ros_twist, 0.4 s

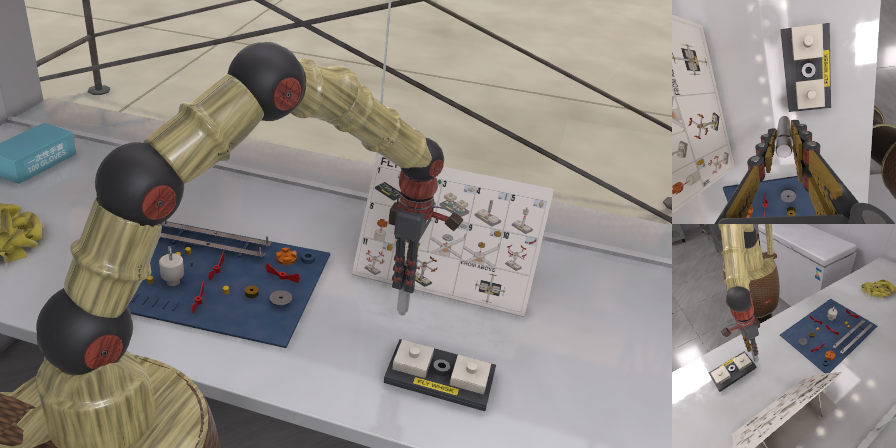R 613 -318 179, 1 1 -100, -100 2 -1, 23. Base. Camera -560 -587 1094, 78 29 -55, 37 -93 4

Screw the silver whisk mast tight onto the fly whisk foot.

twist: {linear: {x: -0.098, y: -0.163, z: -0.014}, angular: {x: 0.01, y: 0.00, z: 0.79}}
gripper: {position: 0.012}
cmd_vel: {linear: {x: 0.000, y: 0.000}, angular: {z: 0.000}}
